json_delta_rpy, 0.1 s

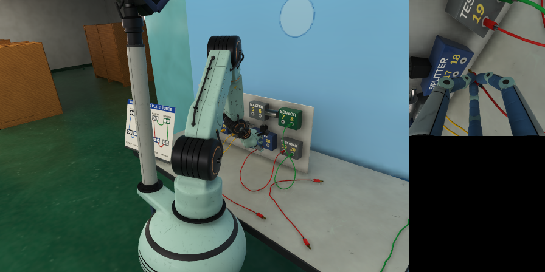R 533 206 121, 69 1 -73, -73 -4 -69, 5, tips 0 -11 146, 8 2 143, -12 0 144. Base. Camera -413 -542 738, 57 71 -41, 76 -65 -7

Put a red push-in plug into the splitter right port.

{"arm": {"position": {"x": 3.0, "y": 0.0, "z": -1.7}, "rotation": {"roll": 0.0, "pitch": 0.1, "yaw": -0.1}}}
